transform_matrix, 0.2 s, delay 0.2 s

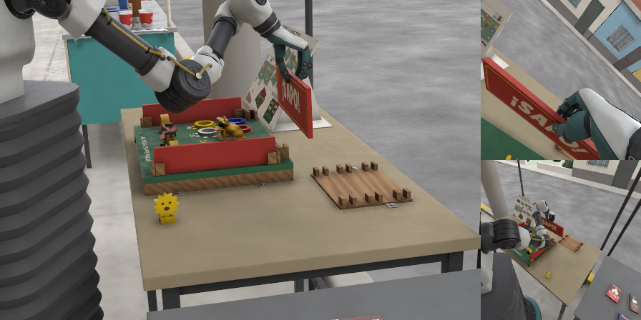R 501 -527 223, 1 -2 -100, 55 -84 2, 7, tips 16 35 125, 21 58 126, 4 57 126, -12 56 121, -27 53 110. Base. Camera -1233 -1016 600, 89 33 -31, 33 -94 -4
matrix: 0.836 0.549 0.005 0.501 0.549 -0.836 -0.015 -0.527 -0.004 0.016 -1.000 0.223; gripper: 0.007; thumb: 0.016 0.035 0.125; index: 0.021 0.058 0.126; middle: 0.004 0.057 0.126; ring: -0.012 0.056 0.121; little: -0.027 0.053 0.110
base: 0.000 0.000 0.000

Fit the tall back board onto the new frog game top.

matrix: 0.824 0.567 0.008 0.544 0.567 -0.823 -0.026 -0.444 -0.008 0.026 -1.000 0.222; gripper: 0.000; thumb: 0.015 0.049 0.120; index: 0.021 0.049 0.123; middle: 0.004 0.052 0.123; ring: -0.012 0.057 0.121; little: -0.027 0.053 0.109
